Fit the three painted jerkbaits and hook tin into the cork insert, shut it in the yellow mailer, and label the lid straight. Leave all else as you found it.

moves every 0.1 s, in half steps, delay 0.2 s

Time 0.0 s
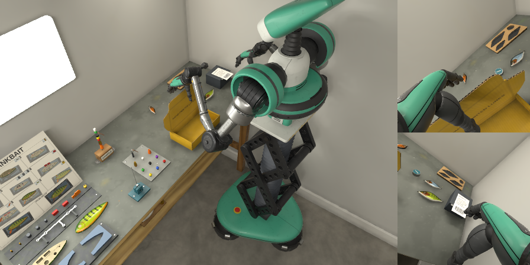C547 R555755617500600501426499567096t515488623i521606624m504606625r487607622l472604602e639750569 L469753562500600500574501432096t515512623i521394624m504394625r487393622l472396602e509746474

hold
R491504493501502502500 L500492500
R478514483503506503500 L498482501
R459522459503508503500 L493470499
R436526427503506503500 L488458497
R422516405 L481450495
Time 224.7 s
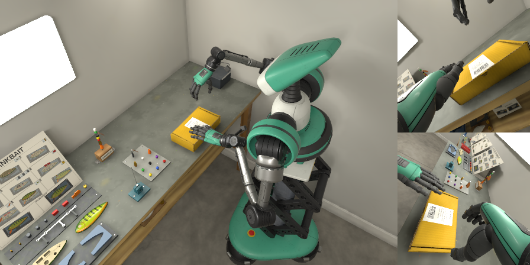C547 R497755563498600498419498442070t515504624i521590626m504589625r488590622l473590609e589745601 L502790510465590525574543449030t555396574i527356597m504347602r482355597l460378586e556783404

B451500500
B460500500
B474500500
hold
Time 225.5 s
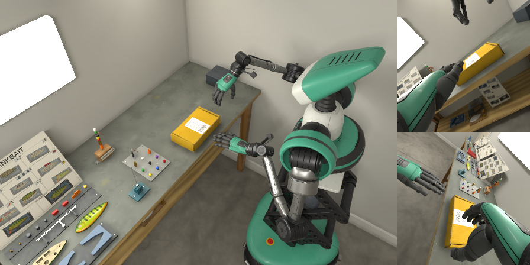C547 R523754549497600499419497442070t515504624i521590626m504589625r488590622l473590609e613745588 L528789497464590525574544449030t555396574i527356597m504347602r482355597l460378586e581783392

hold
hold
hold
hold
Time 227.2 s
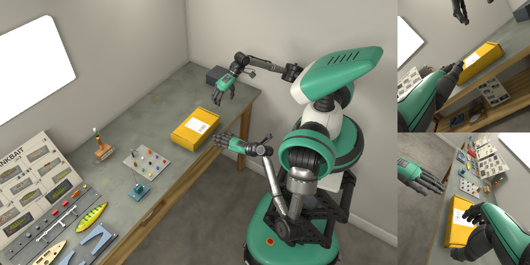C547 R523754550498600498419497442070t515504624i521589626m504589625r488590622l473590609e613745588 L528789497464590525574544449030t555396574i527356597m504347602r482355597l460378586e580783392

done
